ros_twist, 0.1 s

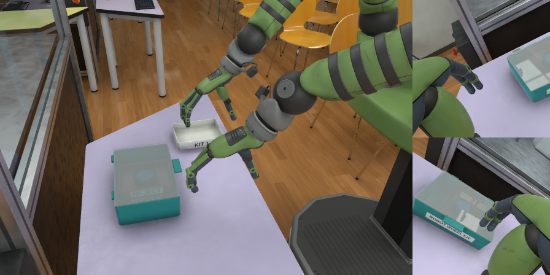R 672 -77 194, 2 0 -100, 100 -2 2, 118, tips 15 -28 141, 23 110 144, 6 111 144. L 713 208 217, 0 -14 -99, -100 1 0, 118, tips 15 28 141, 23 -110 144, 6 -110 144. Camera 892 745 717, -20 -80 -57, -97 24 0

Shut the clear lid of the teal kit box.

finished: true
